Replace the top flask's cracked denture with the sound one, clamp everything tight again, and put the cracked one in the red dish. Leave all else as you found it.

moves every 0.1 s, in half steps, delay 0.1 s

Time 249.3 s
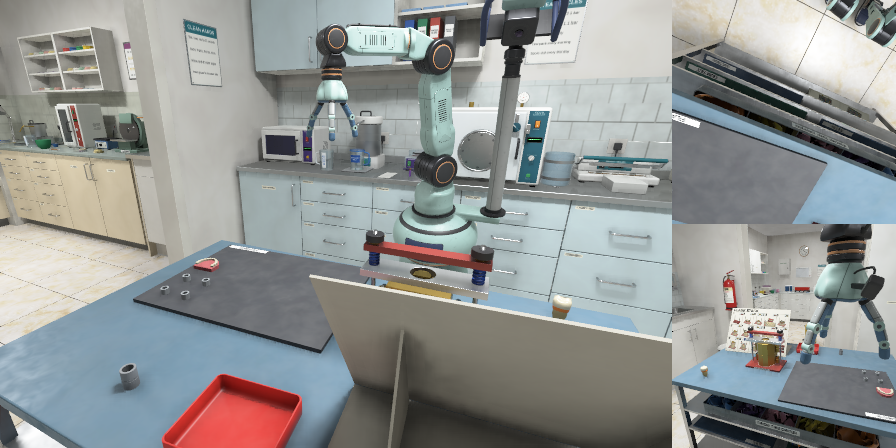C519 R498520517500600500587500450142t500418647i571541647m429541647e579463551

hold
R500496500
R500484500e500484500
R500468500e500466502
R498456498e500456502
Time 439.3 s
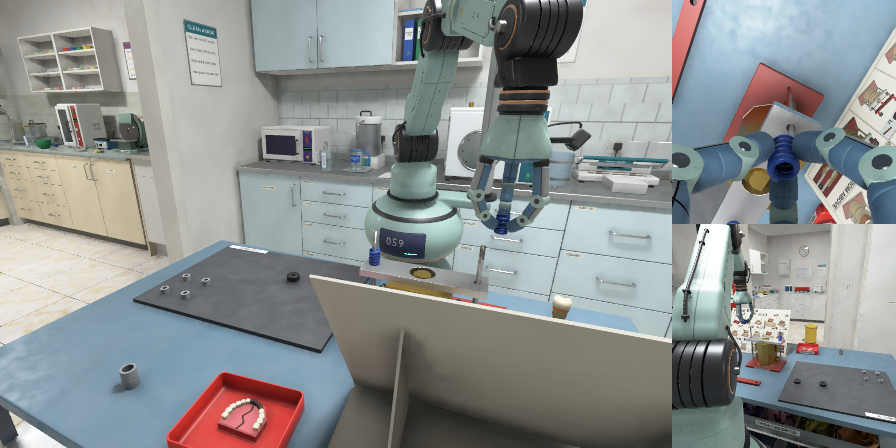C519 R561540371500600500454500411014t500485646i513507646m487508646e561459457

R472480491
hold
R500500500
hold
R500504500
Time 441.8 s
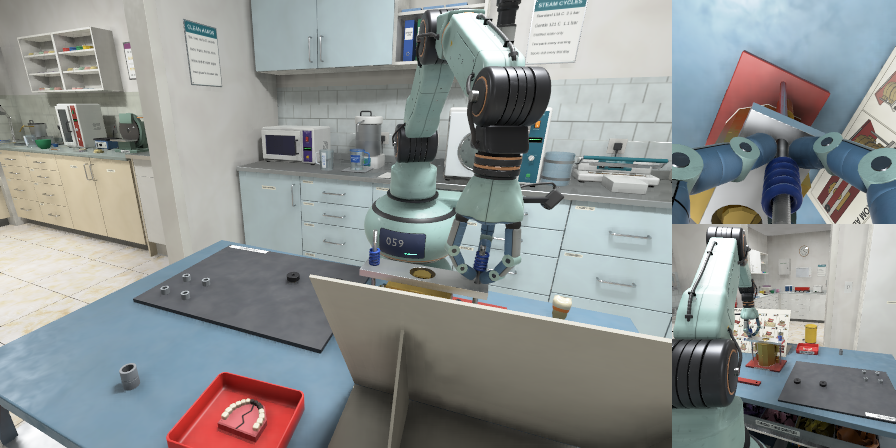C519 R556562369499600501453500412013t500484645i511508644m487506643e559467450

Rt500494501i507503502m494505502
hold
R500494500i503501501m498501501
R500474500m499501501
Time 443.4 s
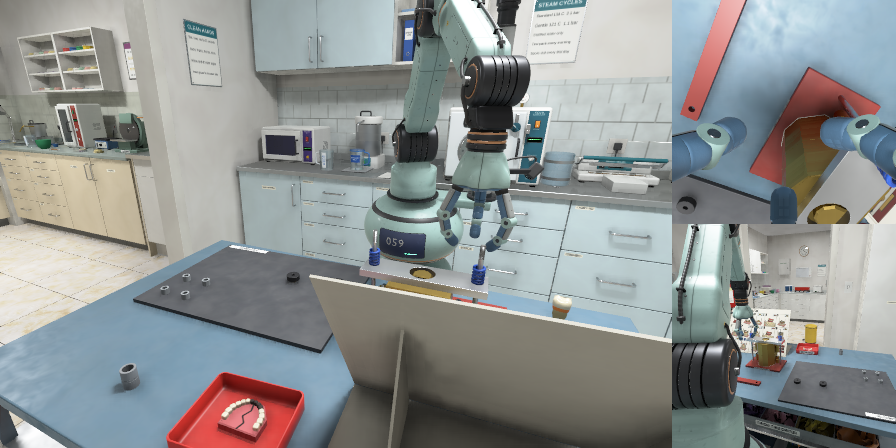C519 R561558393499600499456499410052t500466646i529517647m471517647e560450468

R516588561
R514590557500498500500
R512590551500496500500
R510578540
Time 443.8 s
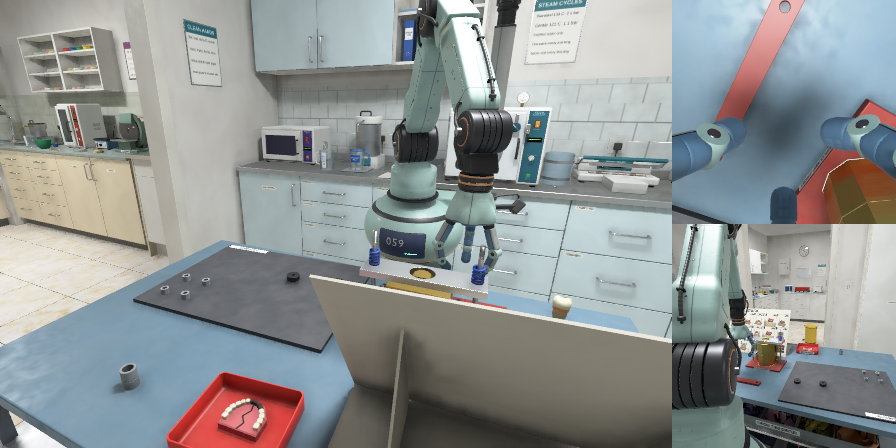C519 R565577406499600500458500409052t500466646i529517647m471517647e562451467

R509566532
R505538518
hold
hold
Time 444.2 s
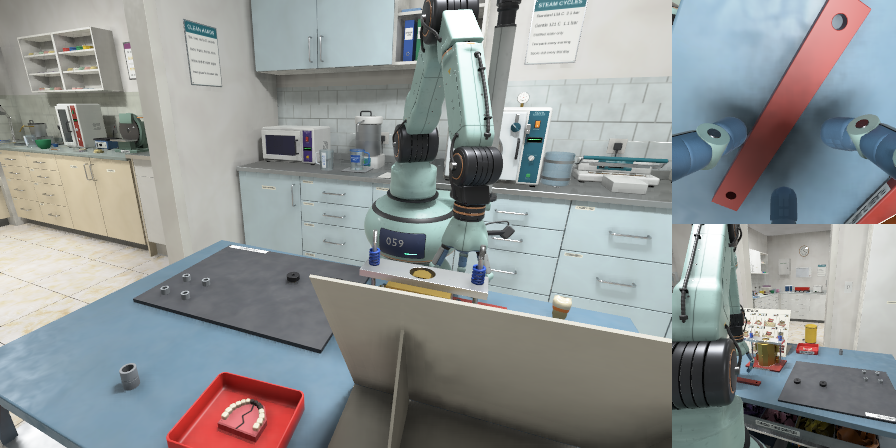C519 R566591413499600500459500409052t500466646i529517647m471517647e562455462

hold
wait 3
R500500498
hold
hold
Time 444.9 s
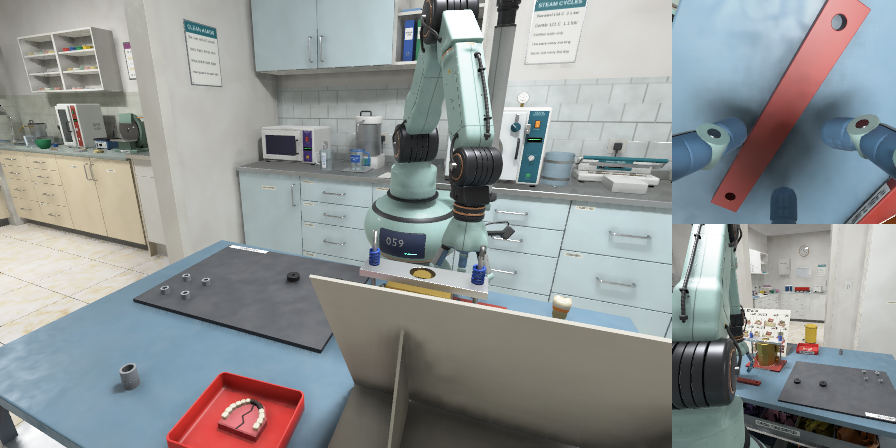C519 R566591413499600500459500409052t500466646i529517647m471517647e562455462

hold
R502522500500498500500
R504544500
R502546500
R500536500
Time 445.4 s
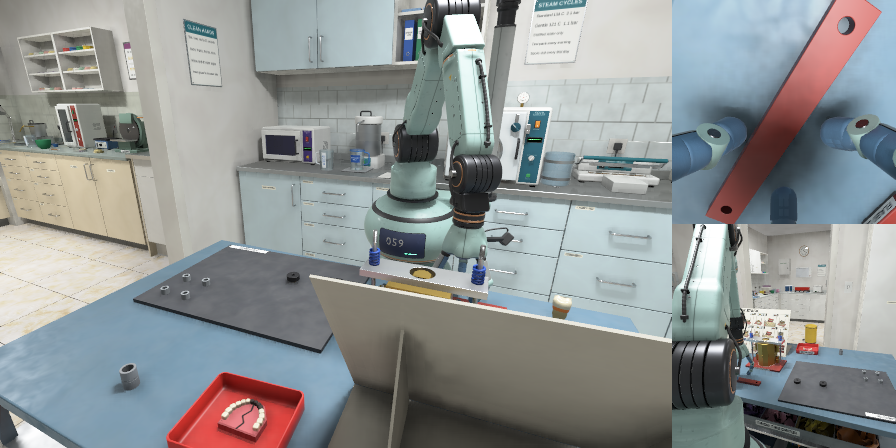C519 R567596413499600500460500409052t500466646i529517647m471517647e563458458

R500520502498498500500
hold
hold
hold
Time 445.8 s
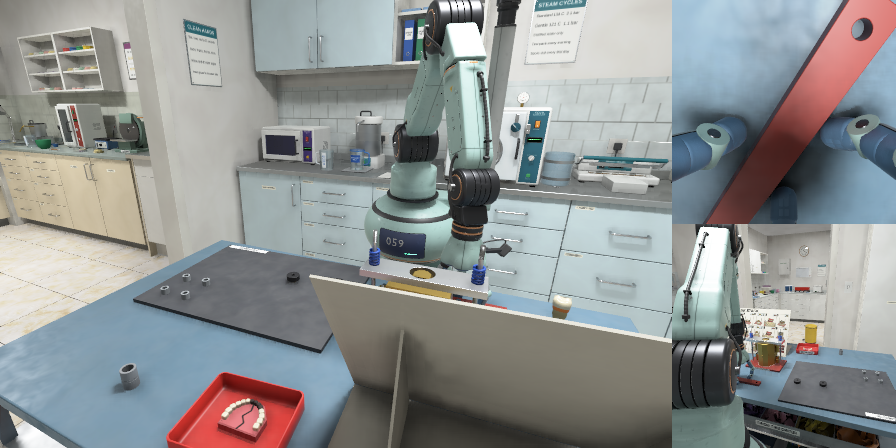C519 R567601413499600500460499408052t500466646i529517647m471517647e563461455

Rt500511500i490494500m511494500
hold
Rt500512500i490494500m511494500
Rt500501500i499499499m501499499
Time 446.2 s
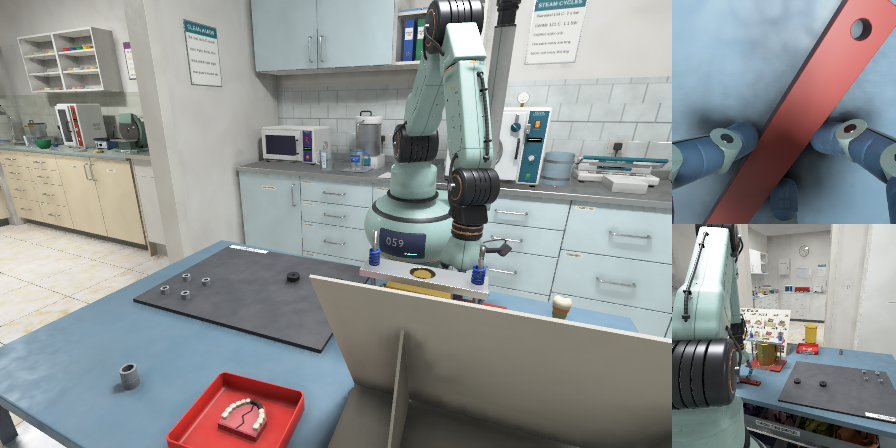C519 R567601413499600499460499408035t500474647i522513647m478513647e563461455

Rt500503498i497497497m503497497
Rt500506497i493494496m506494496
Ri494494497
Rt500508497i494494498m506494498
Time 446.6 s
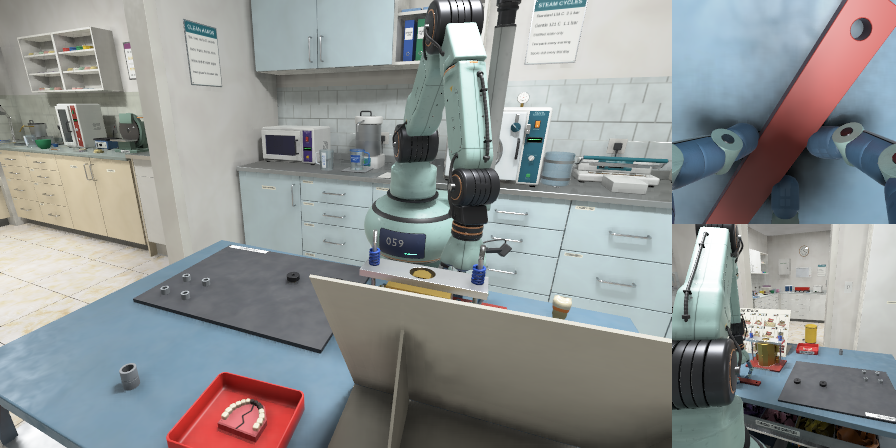C519 R567601413499600500460499408031t500474646i519512645m481512646e563461455

Rt500509497i496495498m504495498
Rt500508497
Ri497494498
R500492500
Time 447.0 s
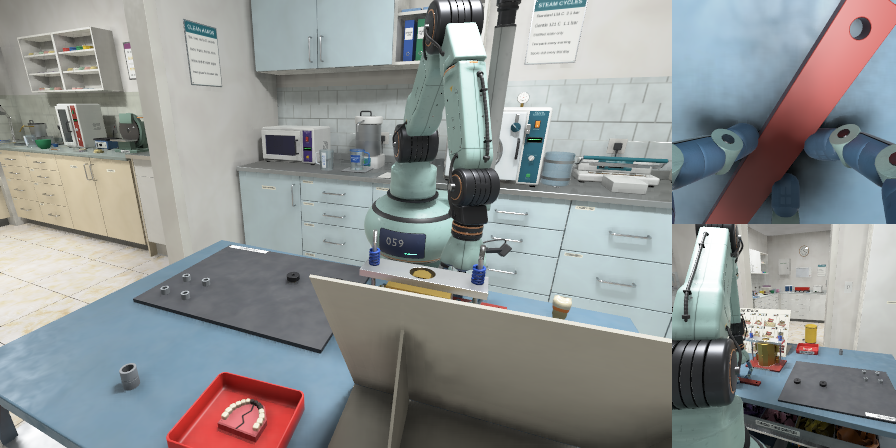C519 R567601413499600500460499408030t500474646i518512645m482512646e563461455

R500476498i498494498m503494498
R494454490
R483432477
R472418463m502494498
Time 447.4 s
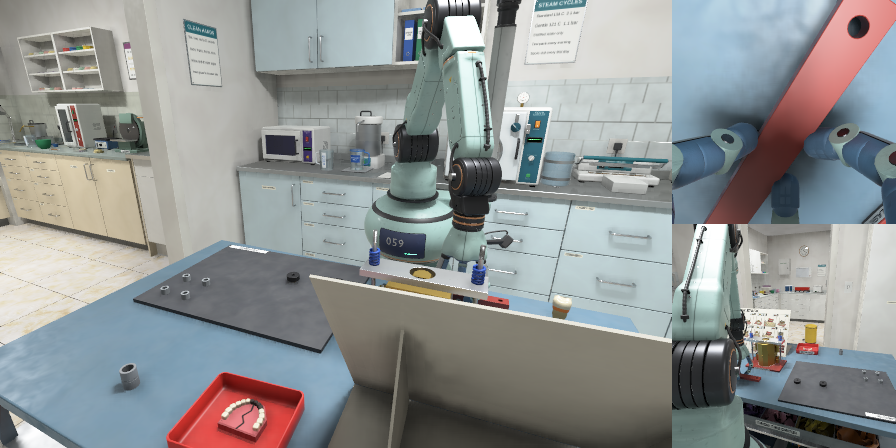C519 R566594412499600499460499408030t500474647i519511645m482511646e563458458

R466414455
R464414452
R464414450t500509497i499494499m501494499
R464414448
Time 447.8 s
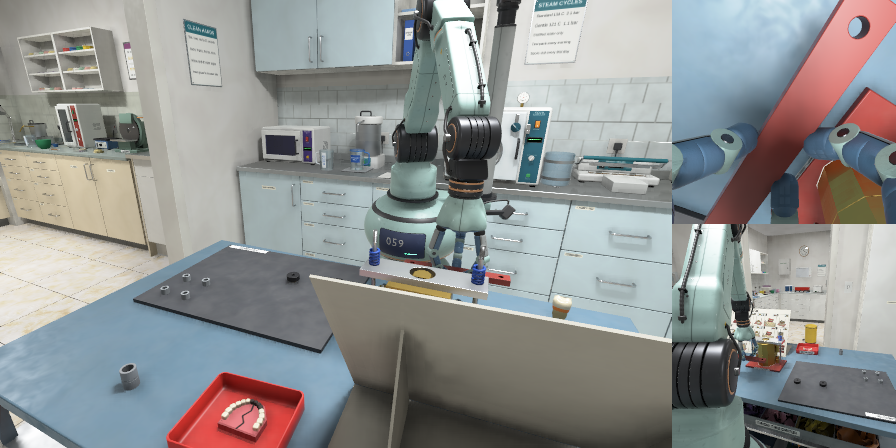C519 R559575402499600499460499408030t500474647i518511645m482511645e559452465

R462414448
R462416450
R464416448
R468424455
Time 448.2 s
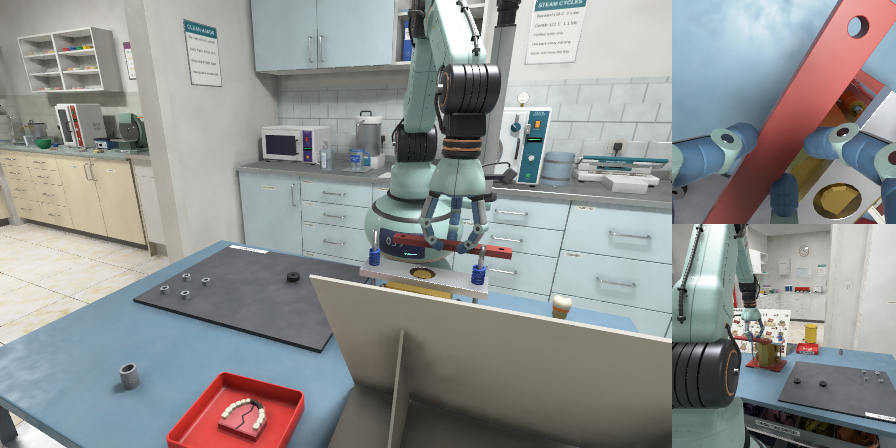C519 R550556390500600500460499408030t500473647i519511646m482511646e557451468

R475440465
R483460477
R491478488
R496490494
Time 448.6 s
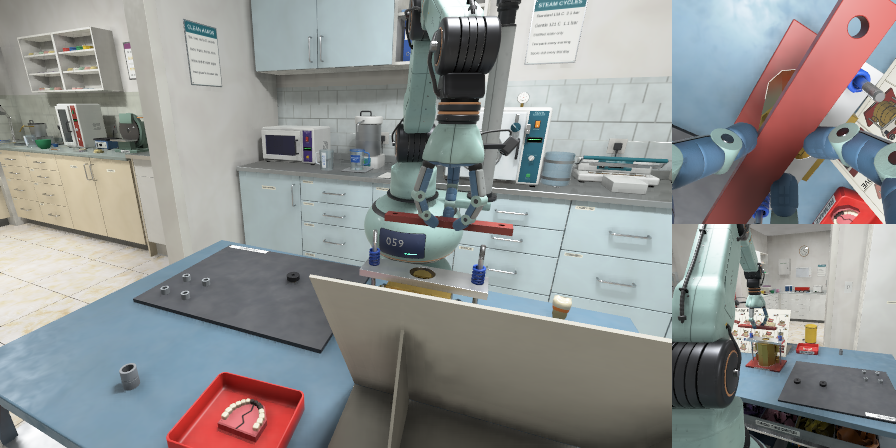C519 R546544383499600500460499408030t500473647i519511646m482511646e555452466

hold
hold
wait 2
R484500489502502500500
R469502477
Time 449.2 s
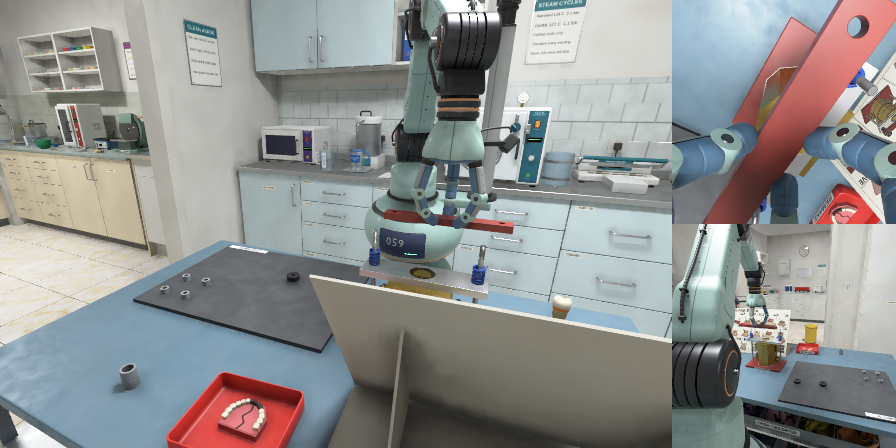C519 R545543383499600500460499408030t500473647i519511646m482511646e555452466

R461506470502502500500
R463506474504502500500
R475508483
R488510490
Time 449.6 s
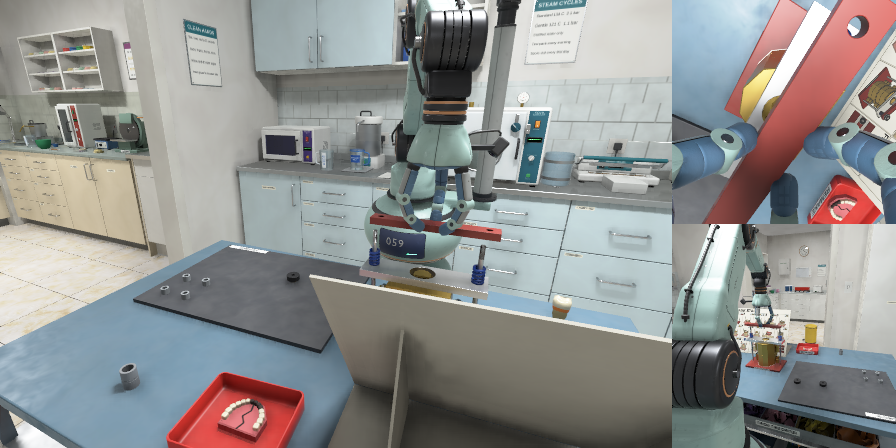C519 R538544377499600502459502409030t500473647i519511646m482511646e551458460

R496506496
R498502498
R498500500
hold
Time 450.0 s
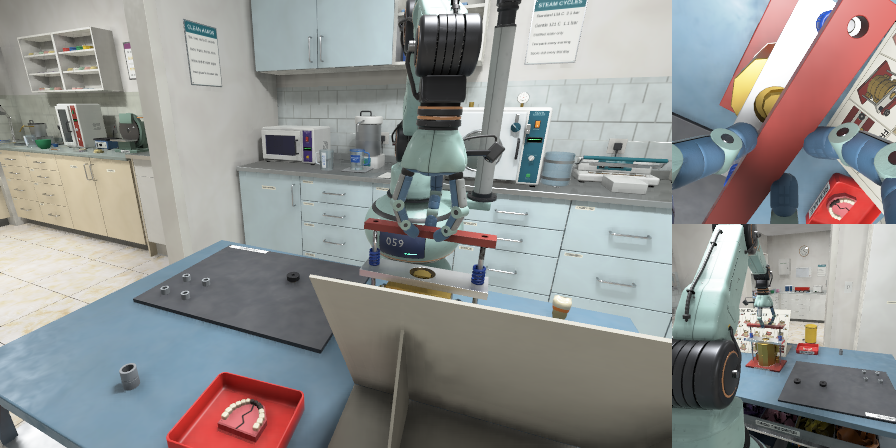C519 R536546376499600502459502409030t500473647i519511646m482511646e551460458

hold
hold
R500502500
R500506500502500500500
R500510500
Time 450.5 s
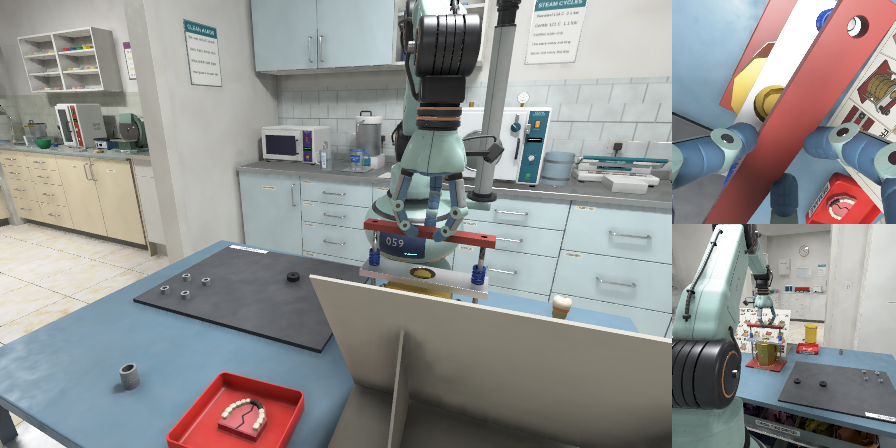C519 R536547376499600502459502409030t500473647i519511646m482511646e551460457

R500508500
R500504500
hold
hold
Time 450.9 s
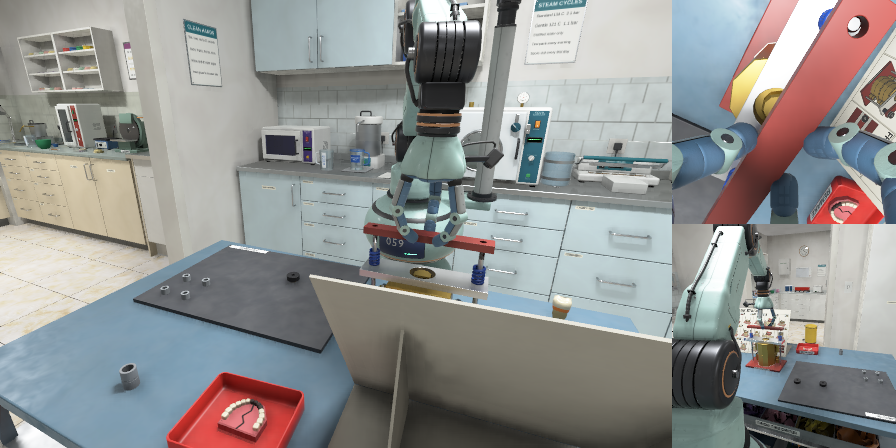C519 R536548376499600503459503409030t500473647i519511646m482511646e550461457

hold
R500508500
R500516500
R500522500
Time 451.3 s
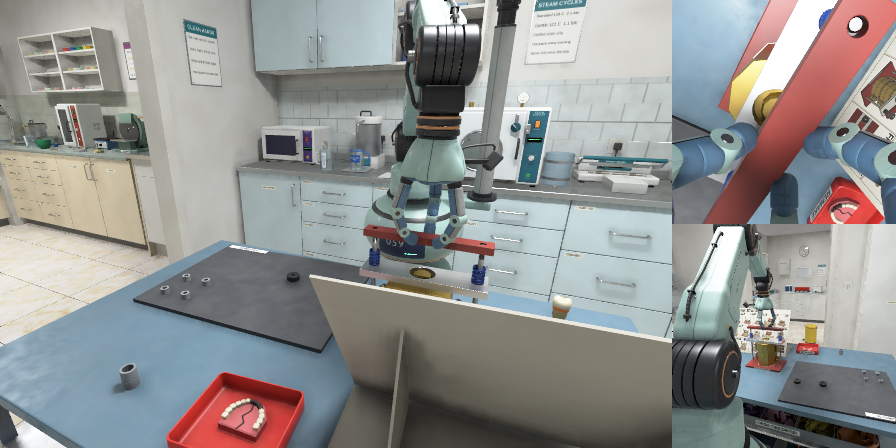C519 R536550376499600503459502409030t500473647i519511646m482511646e550461457

R500524500
R500516500
hold
hold
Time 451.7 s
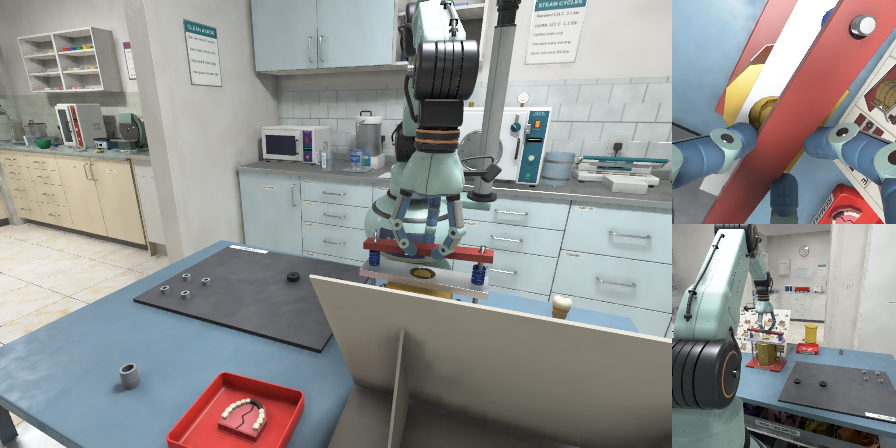C519 R536554376499600503459502409030t500473647i519511645m482511646e550462456

R500500500
hold
R500508500500500502500
R500514500502500506500
hold
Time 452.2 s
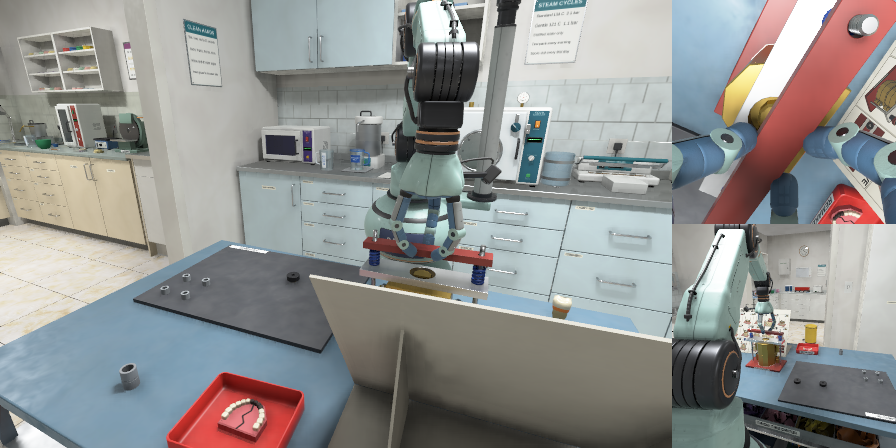C519 R536554376499600503459502409030t500473647i519511646m482511646e550462455

R500502500t500507497i499496499m501496499
R500502500t500503499i500499500m500499500
R500502500500498500500t500499500i501501500m499501500
Rt500497500i503502500m497502500
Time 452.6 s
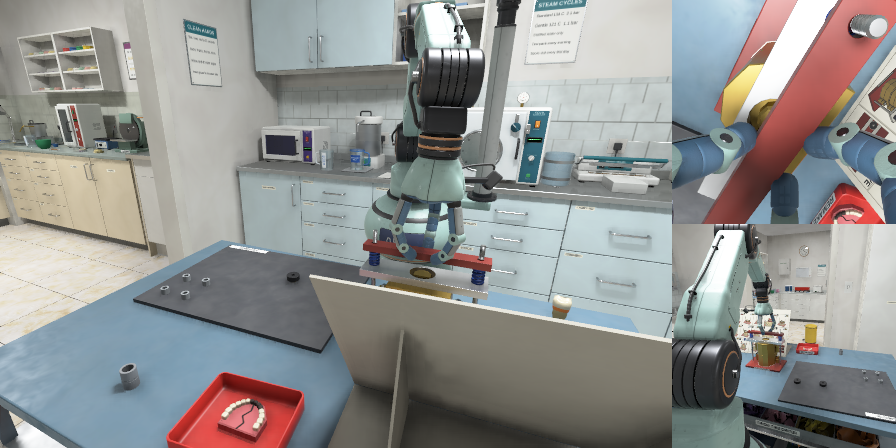C519 R536556376497600504459502409031t500473647i519511646m482511646e551463455

Rt500495500i505502500m495502500
Rt500493500i510504501m489505501
Rt500497500i508504501m492504501
Ri505503501
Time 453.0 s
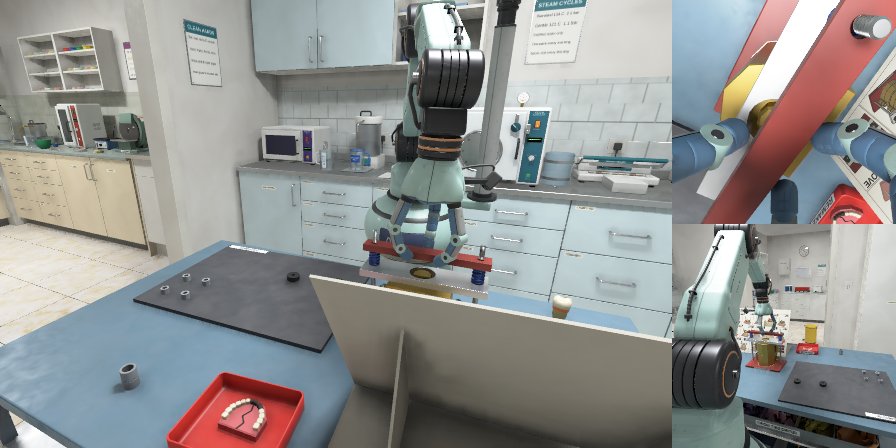C519 R536556376497600504459502409045t500466647i525514646m475515646e551463455

R500488500500498500500m498501500
R498464502500494500500
R489444514498486500500t500502499i498499499m503498499
R473442531498476500500t500506498i493496498m507496498
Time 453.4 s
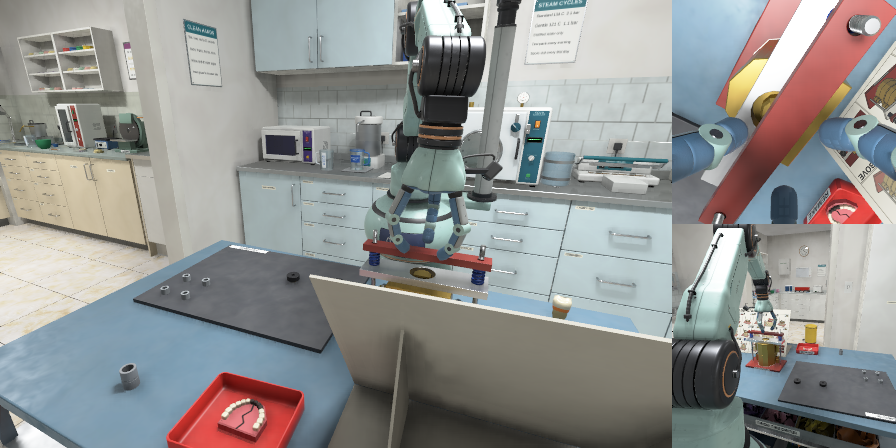C519 R536551376496600503463502407050t500467647i528516647m472516647e551461456

R454452548500470500500t500502500i498499500m501499500
R439470564502466500500t500504499i495497499m504498499
R433492569500464500500t500499501i500500501m500500501
R433508569500464500500t500503499i496497499m505497499
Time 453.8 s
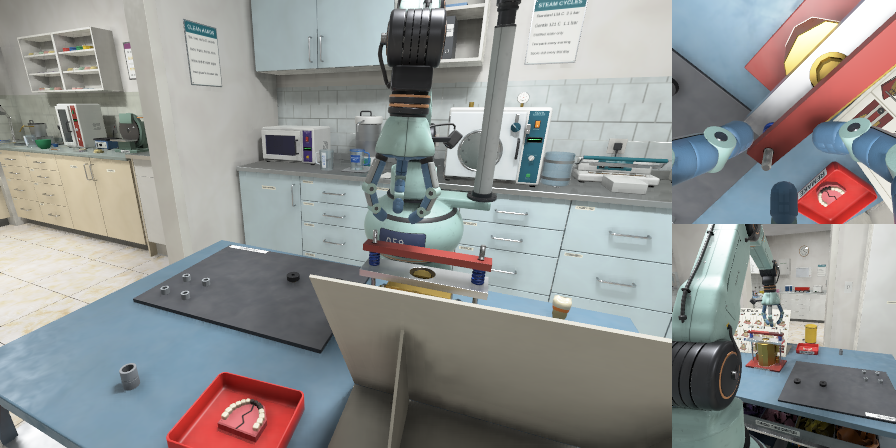C519 R525542388496600501486501401040t500471646i524514646m476514646e548453466

R433520571500462500500t500499501i502501501m498501501
R435530567502464500500
R437538563502464500500
R437546563500464500500
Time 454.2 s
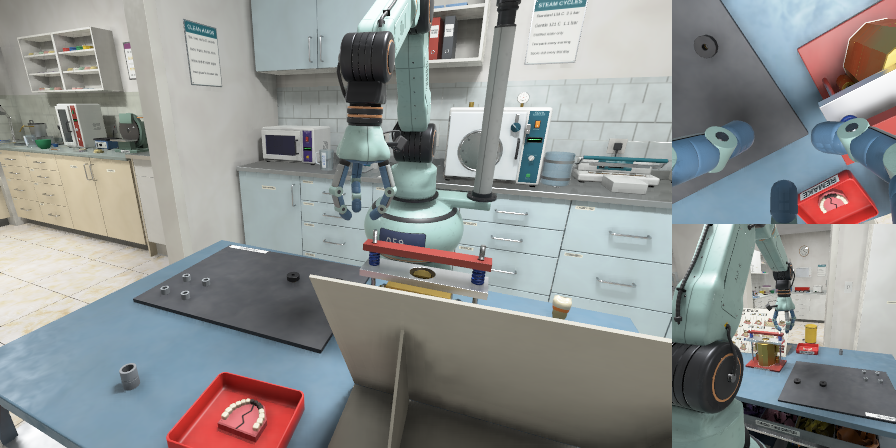C519 R510547403497600500514501401041t500470646i524514646m476514646e544448475

R441548562500464500500
R441554562502464500500
R446556558502464500500
R446560556500464500500
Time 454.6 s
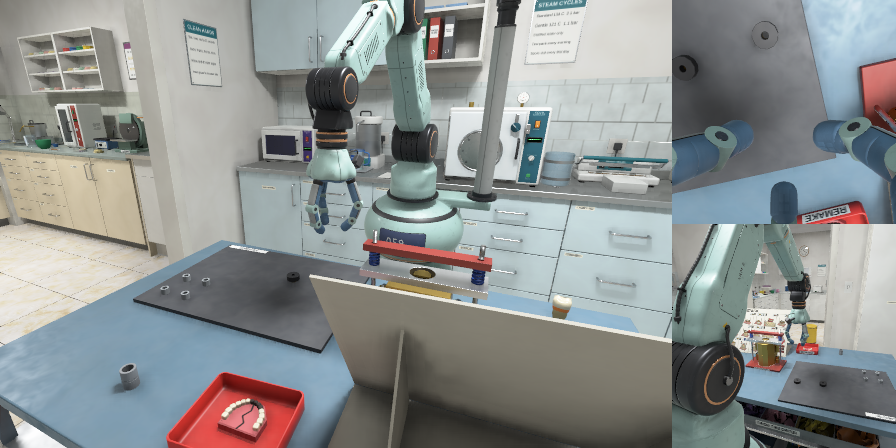C519 R497558417498600500541500409042t500470647i525514647m475515647e538448479

R448562554500464500500
R448566554500464500500
R450568552500464500500
R452572550502464502500
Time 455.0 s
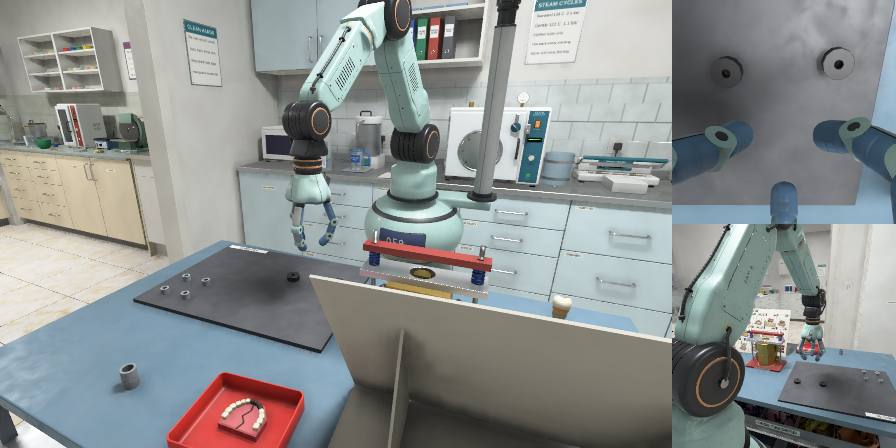C519 R485573429500600499564499424042t500470647i525514647m475515647e530451478

R456568544500466502500
R464560539500470500500
R475544527500478500500
R488522511
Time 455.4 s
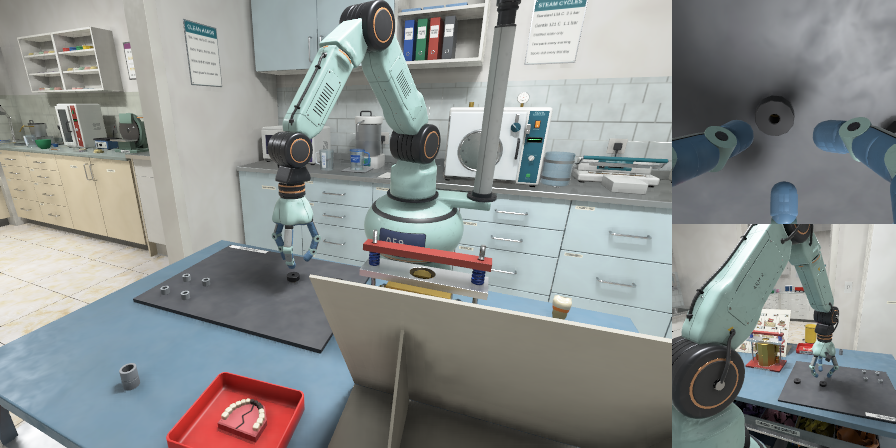C519 R475588438500600499582499443042t500470647i525514647m475515647e518458476

hold
hold
R500520500504500502500
R500542500506498502500
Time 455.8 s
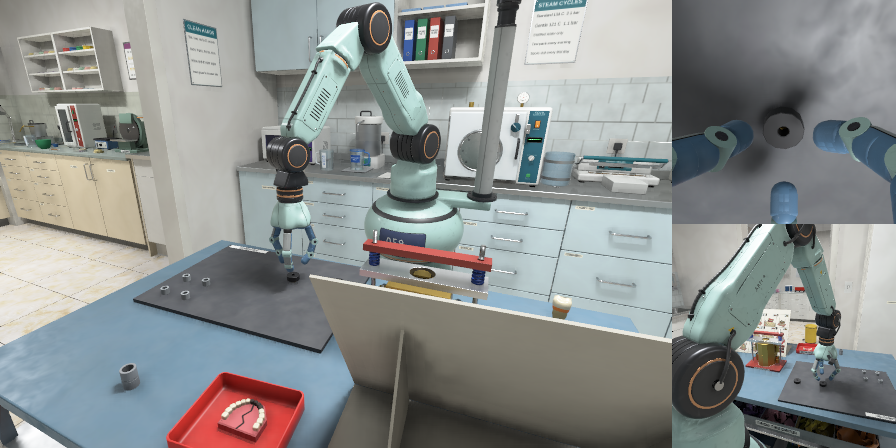C519 R475589439500600499582500443042t500470647i525514647m475515647e518459476

R500546498
R500534498
R500518500
hold
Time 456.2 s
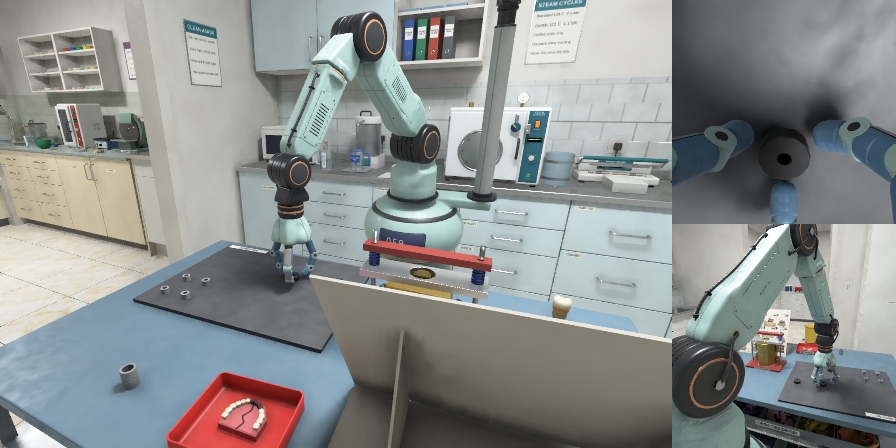C519 R475598439499600501583501444042t500470647i525514647m475515647e515464472

hold
Rt500506500i496498500m505497500
Rt500511500m509495500
Rt500505500i496498500m504497500
Rt500505500i496498500m505497500
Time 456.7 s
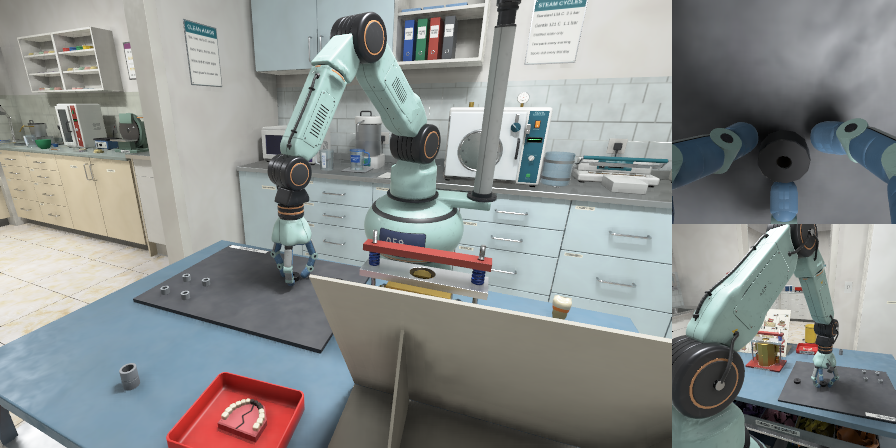C519 R475598439499600501583501444031t500478647i522513647m480512647e515464472

Rt500501500i496498500m501500500
Rt500501500i496498500
Rt500504498i495497498m506496497
Rt500509496i491494495m511493494
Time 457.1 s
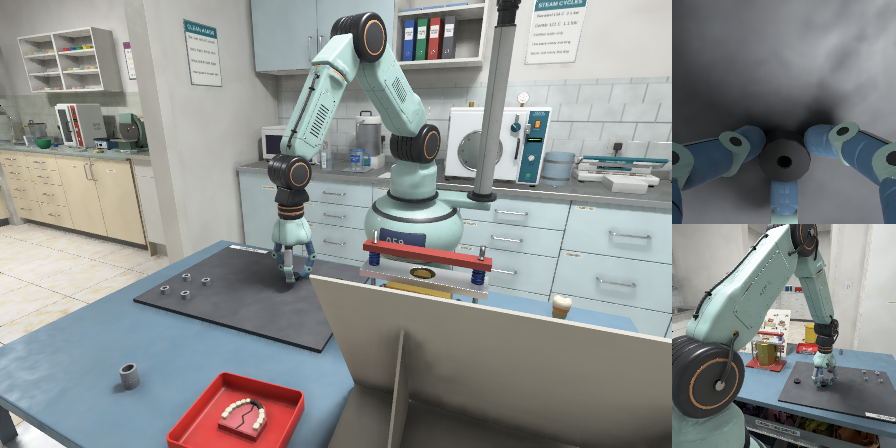C519 R475598439499600501583501444028t500478647i519511647m481511647e515464472

Rt500511495i488493493m514492493
Ri489494494m512492494
hold
Ri490494495
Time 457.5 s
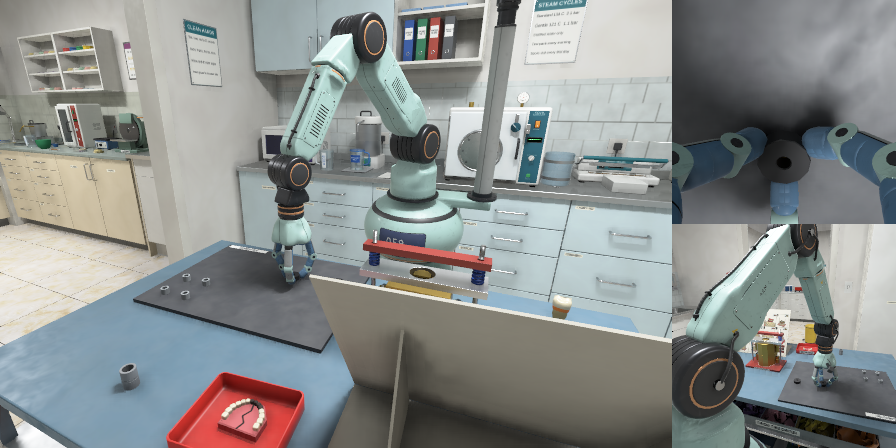C519 R475598439499600501583501444025t500480646i518511646m482510646e515464472

hold
R500498500
R502482498500496500500
R506464494500490500500
R515448483500480500500
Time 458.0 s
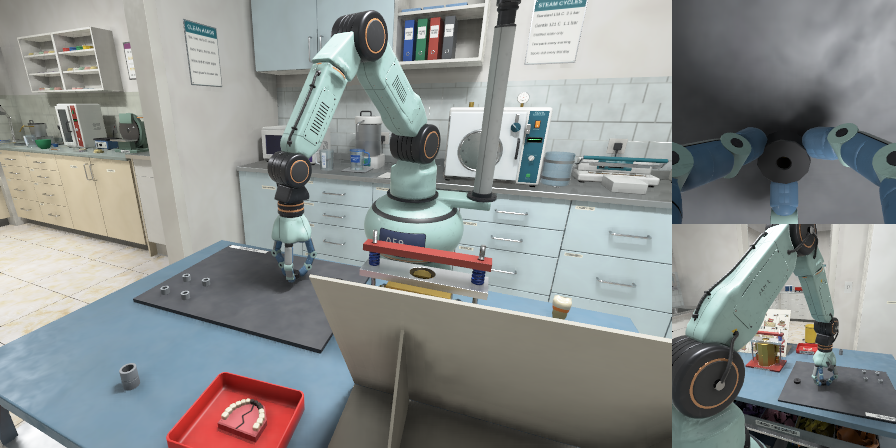C519 R475595438499600501584501446025t500480646i518511646m482510646e515463472

R525442471500468500500
R532440461500462500500
R534440457500462500500
R536444457500462500500
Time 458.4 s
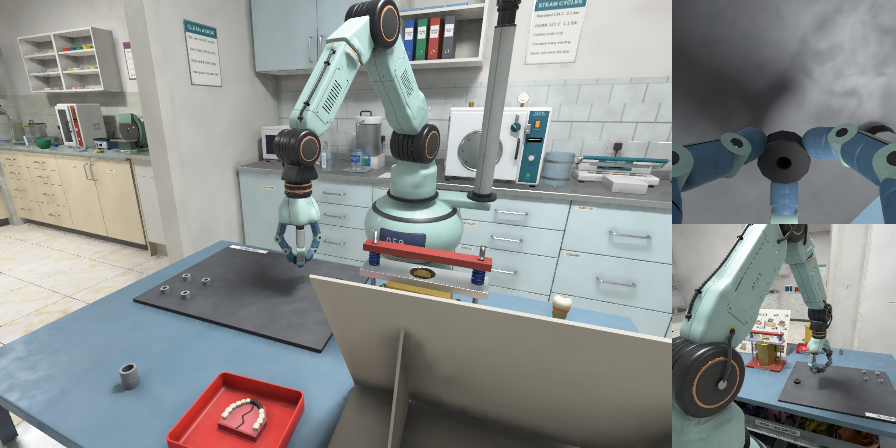C519 R481582431498600501595502468025t500480646i518511646m482510646e523457475

R536446455500462498500
R538446454500462498500
R538448454500462500500
R538448454500462500500
